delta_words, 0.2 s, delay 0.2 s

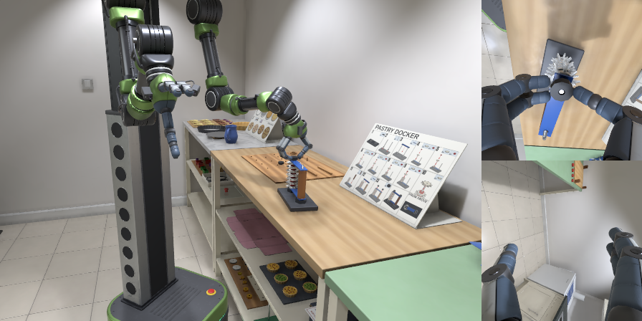R -124 108 674, 40 45 -79, 21 -89 -40, 126, tips 0 -75 146, 12 74 147, -12 74 147. L 205 334 1241, 0 100 0, 95 0 32, 28, tips 0 23 129, 12 -23 131, -12 -21 130. Base. Camera 482, 0 26 96, 100 -1 0

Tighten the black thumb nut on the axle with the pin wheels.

R right 0 tipaway 0i500500500m500500500 L right 0 cw 1 close 9t500496501i500505500m500505501
